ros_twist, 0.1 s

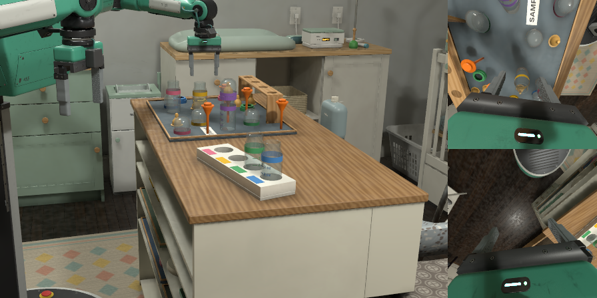R 421 -270 1097, 0 0 -100, 0 100 0, 110. L 337 601 1013, 0 1 -100, -88 -47 0, 72. Base. Camera 1116 -1316 1385, -33 90 -30, 94 35 1

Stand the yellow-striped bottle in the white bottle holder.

right_twist: {linear: {x: 0.000, y: 0.000, z: 0.000}, angular: {x: 0.00, y: 0.00, z: 0.00}}
right_gripper: {position: 0.110}
left_twist: {linear: {x: -0.090, y: 0.117, z: -0.044}, angular: {x: -0.03, y: -0.03, z: 0.13}}
left_gripper: {position: 0.072}
cmd_vel: {linear: {x: 0.000, y: 0.000}, angular: {z: 0.00}}
